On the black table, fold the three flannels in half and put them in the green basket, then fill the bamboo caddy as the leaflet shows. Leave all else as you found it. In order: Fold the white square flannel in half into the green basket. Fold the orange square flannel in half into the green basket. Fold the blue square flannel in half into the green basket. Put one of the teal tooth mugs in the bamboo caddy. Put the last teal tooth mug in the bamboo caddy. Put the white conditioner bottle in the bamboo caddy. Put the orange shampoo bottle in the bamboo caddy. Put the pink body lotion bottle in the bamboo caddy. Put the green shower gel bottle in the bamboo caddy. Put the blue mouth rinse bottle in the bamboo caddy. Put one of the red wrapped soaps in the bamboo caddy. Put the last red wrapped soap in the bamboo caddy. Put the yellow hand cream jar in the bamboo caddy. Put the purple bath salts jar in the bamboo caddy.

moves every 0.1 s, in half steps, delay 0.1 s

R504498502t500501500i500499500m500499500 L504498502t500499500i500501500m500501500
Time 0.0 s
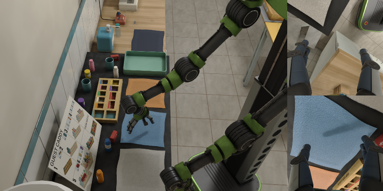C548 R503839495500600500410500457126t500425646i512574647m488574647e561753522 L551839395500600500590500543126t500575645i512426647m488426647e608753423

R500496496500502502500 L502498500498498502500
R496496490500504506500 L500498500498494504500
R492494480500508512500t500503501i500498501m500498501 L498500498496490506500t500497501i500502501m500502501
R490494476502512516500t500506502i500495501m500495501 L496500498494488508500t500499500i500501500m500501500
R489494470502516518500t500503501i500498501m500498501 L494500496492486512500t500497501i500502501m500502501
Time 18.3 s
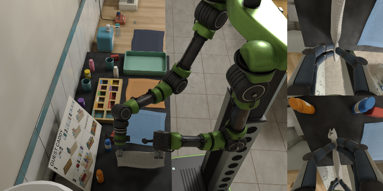C548 R479818442500600500505500600001t500492642i512511645m488509645e547768515 L525819440500600500505500600000t500508642i512490644m488491644e609779436

R498484542 L498484542
R500486548 L499486546
R500488550 L499488552
R501488554 L501490554
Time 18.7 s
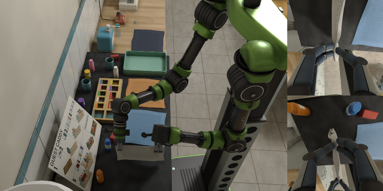C548 R478816449500600500505500600001t500492642i512511645m488509645e548769517 L525817447500600500505500600000t500508642i512490644m488491644e608779435

R502490556 L500490556
R500492556 L501492554
R499496554 L501494552
R500496548 L502496549
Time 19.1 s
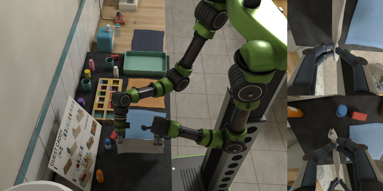C548 R478815458500600500505500600001t500492642i512511645m488509645e550771522 L525815456500600500505500600000t500508642i512490644m488491644e608779434

R500496544 L501496546
R501498539 L501498539
R501496533 L501498533
R503498524 L500498523
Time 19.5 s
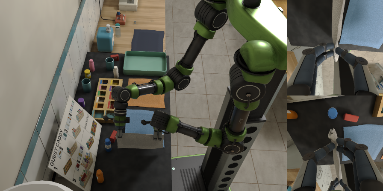C548 R478815466500600500505500600001t500492642i512511645m488509645e553773526 L524815464500600500505500600000t500508642i512490644m488491644e607779433

R502498514 L502498514
hold
L502500501
hold
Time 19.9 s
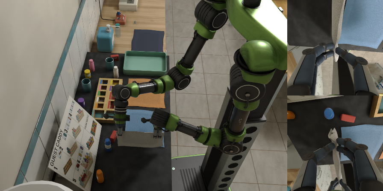C548 R478815468500600500505500600001t500492642i512511645m488509645e553773527 L524815466500600500505500600000t500508642i512490644m488491644e606779433

hold
hold
hold
hold
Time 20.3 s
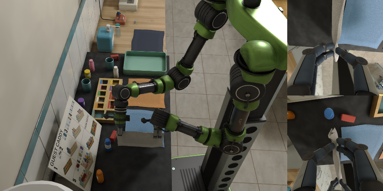C548 R478815468500600500505500600001t500492642i512511645m488509645e553773527 L524815466500600500505500600000t500508642i512490644m488491644e606779433

hold
hold
hold
hold
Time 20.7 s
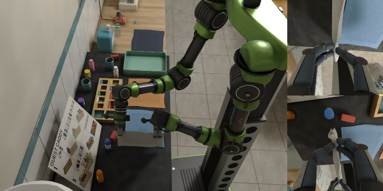C548 R478815468500600500505500600001t500492642i512511645m488509645e553773527 L524815466500600500505500600000t500508642i512490644m488491644e606779433

hold
hold
hold
hold
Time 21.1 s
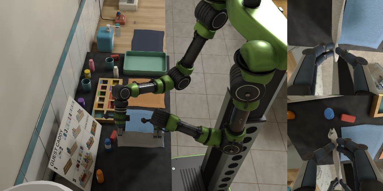C548 R478815468500600500505500600001t500492642i512511645m488509645e553773527 L524815466500600500505500600000t500508642i512490644m488491644e606779433

hold
hold
hold
hold
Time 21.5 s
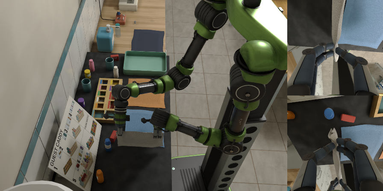C548 R478815468500600500505500600001t500492642i512511645m488509645e553773527 L524815466500600500505500600000t500508642i512490644m488491644e606779433

hold
hold
hold
hold
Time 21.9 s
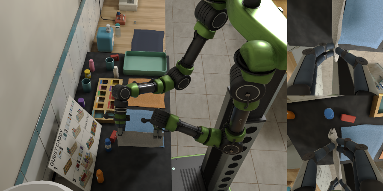C548 R478815468500600500505500600001t500492642i512511645m488509645e553773527 L524815466500600500505500600000t500508642i512490644m488491644e606779433

hold
hold
hold
hold
hold
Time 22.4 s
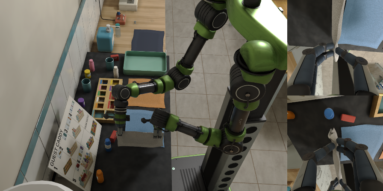C548 R478815468500600500505500600001t500492642i512511645m488509645e553773527 L524815466500600500505500600000t500508642i512490644m488491644e606779433

hold
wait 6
B500499500
B499494500
B498487500
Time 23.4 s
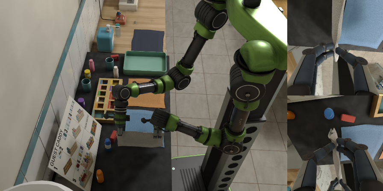C548 R478815468500600500505500600001t500492642i512511645m488509645e553773528 L524815466500600500505500600000t500508642i512490644m488491644e606779434

B496478500
B494470500
B493463500
B492456500
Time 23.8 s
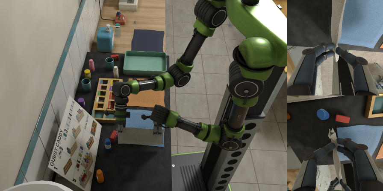C548 R478815475500600500505500600001t500492642i512511645m488509645e554774536 L525815473500600501505499600000t500508642i512490644m488491644e607779441

B491450500
B490445500
B489440500
B488436500
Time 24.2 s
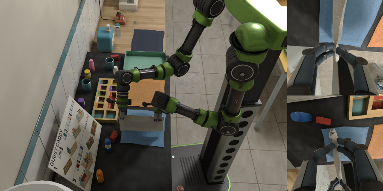C548 R479815500500600500505500600001t500492642i512511645m488509645e555773563 L526815498500600500505500600000t500508642i512490644m488491644e608779469

B487433500
B487431499
B487429499
B487429500
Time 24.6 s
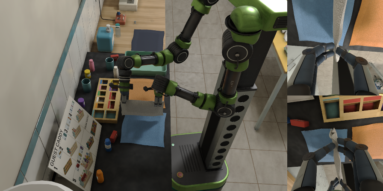C548 R480815525500600500505500600001t500492642i512511645m488509645e556773585 L527815523500600500505500600000t500508642i512490644m488491644e609779491

B487430500
B487431500
B488434500
B488437500
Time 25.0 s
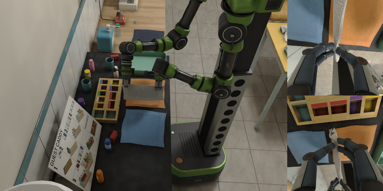C548 R482815560500600500505500600001t500492642i512511645m488509645e558773622 L529815558500600500505500600000t500508642i512490644m488491644e611779528

B489442500
B490447500
B491453500
B492458500
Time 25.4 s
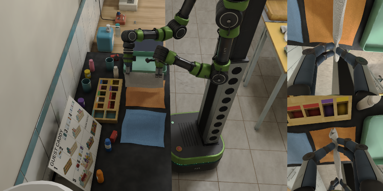C548 R483814582500600500505500600001t500492642i512511645m488509645e558773641 L530815580500600500505500600000t500508642i512490644m488491644e612779546

B494465500
B496473500
B497481500
B498489500
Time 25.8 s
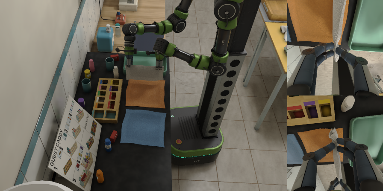C548 R484814599500600500505500600001t500492642i512511645m488509645e559773658 L530815597500600500505500600000t500508642i512490644m488491644e612779564

hold
hold
hold
hold
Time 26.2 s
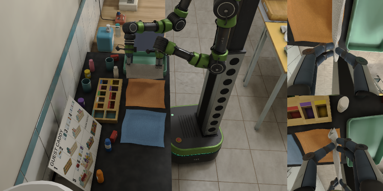C548 R484815600500600500505500600001t500492642i512511645m488509645e559773659 L530815598500600500505500600000t500508642i512490644m488491644e612779565

hold
hold
hold
hold
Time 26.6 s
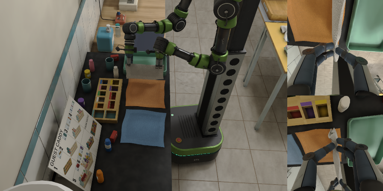C548 R484815600500600500505500600001t500492642i512511645m488509645e559773659 L531815598500600500505500600000t500508642i512490644m488491644e612779565

hold
hold
hold
hold
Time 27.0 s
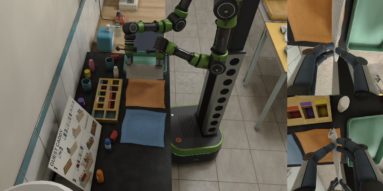C548 R484815600500600500505500600001t500492642i512511645m488509645e559773659 L531815597500600500505500600000t500508642i512490644m488491644e612779565

hold
hold
hold
hold
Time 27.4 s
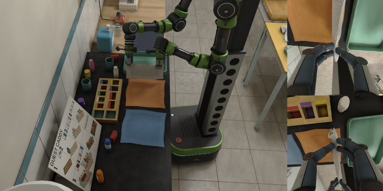C548 R484815600500600500505500600001t500492642i512511645m488509645e559773659 L531815598500600500505500600000t500508642i512490644m488491644e612779565

hold
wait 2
R502498506 L502498506
R503498510 L503498510
R502498514 L502500514
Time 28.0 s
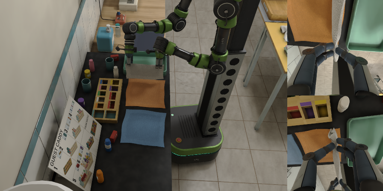C548 R484814600500600500505500600001t500492642i512511645m488509645e559774659 L530815598500600500505500600000t500508642i512490644m488491644e612779565

R503500516 L503500516
R501500518 L501500518
R502500520 L502500522
R500498523 L500500523
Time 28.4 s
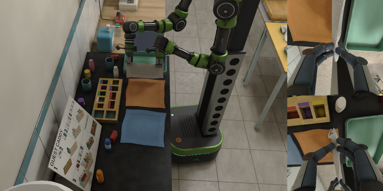C548 R484815603500600500505500600001t500492642i512511645m488509645e560774660 L530815601500600500505500600000t500508642i512490644m488491644e612780565

R501500525 L501500525
R502500527 L502500527
R504502528 L502500529
R502500529 L502500529
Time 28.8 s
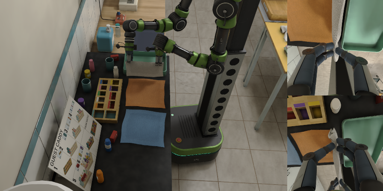C548 R484815607500600500505500600001t500492642i512511645m488509645e561775662 L530815605500600500505500600000t500508642i512490644m488491644e610780564

R503502530 L503500530
R503502530500502500500 L503502530
R503504532 L501502533500502500500
R503504530 L503504532
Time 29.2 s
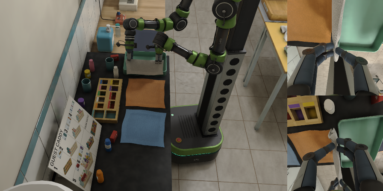C548 R484815612500600500505500600001t500492642i512511645m488509645e562775664 L530816610500600500505500600000t500508642i512490644m488491644e609780564

R503504530 L503504530
R502504529 L504504528
R502506529 L502504529
R504510526 L504508526
